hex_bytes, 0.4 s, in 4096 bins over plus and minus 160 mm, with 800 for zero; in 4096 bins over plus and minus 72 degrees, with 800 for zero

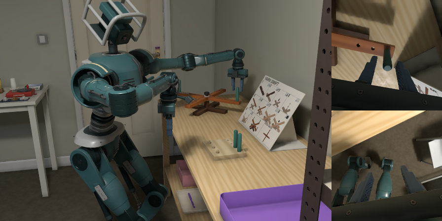R 1 487 1258, 0 100 1, -3 1 -100, 58. L 412 493 1914, 1 100 0, 80 -1 -59, 40. Base. Camera 659, -1 31 95, 100 3 0

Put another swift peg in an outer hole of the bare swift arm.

80080080080080080079D78A83C6317FF7FE847A36800800800
